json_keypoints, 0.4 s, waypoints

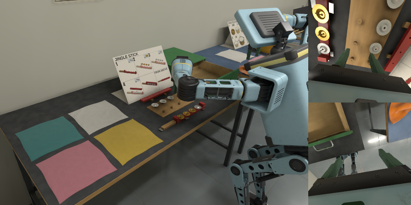R 394 -285 230, 0 0 -100, 0 -100 0, 110. L 519 306 72, 0 0 -100, 100 5 0, 58. Base. Camera -328 1261 749, 64 -57 -51, -65 -76 3
{"right": {"points": [394.2, -284.5, 349.7, 394.3, -219.5, 229.6, 394.3, -349.5, 229.7]}, "left": {"points": [519.2, 306.9, 191.7, 557.8, 308.5, 71.5, 479.7, 304.4, 71.8]}, "base": [0.0, 0.0, 0.000]}

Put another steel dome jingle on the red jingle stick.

{"right": {"points": [394.2, -284.7, 349.5, 394.3, -219.7, 229.5, 394.3, -349.7, 229.5]}, "left": {"points": [570.7, 322.2, 173.8, 609.9, 324.1, 53.9, 531.9, 319.9, 53.7]}}
